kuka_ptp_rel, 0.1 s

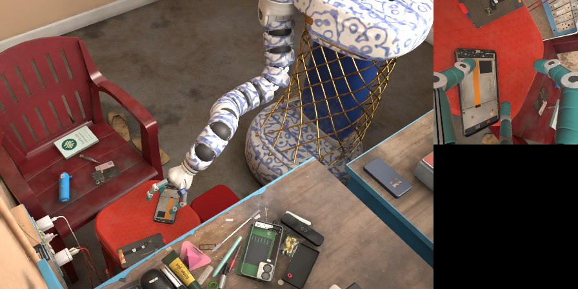R joints -66 14 37 21 27 -34 107, 861 116 522, 69 -11 -72, 23 -91 35, 92, tips 0 -56 147, 46 26 147, -46 26 147. Torso joints 36. Camera 1216 909 1836, -38 -52 -77, -82 58 2

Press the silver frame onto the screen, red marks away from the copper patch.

PTP_REL {A1 4.25, A2 -0.22, A3 -0.49, A4 0.88, A5 4.79, A6 0.91, A7 -3.52}
GRIP(93.4)
SET_thumb({thumb_x 0.0, thumb_y -1.6, thumb_z -1.0})
SET_index({index_x 5.4, index_y 3.2, index_z 0.0})
SET_middle({middle_x -5.4, middle_y 3.0, middle_z 0.0})
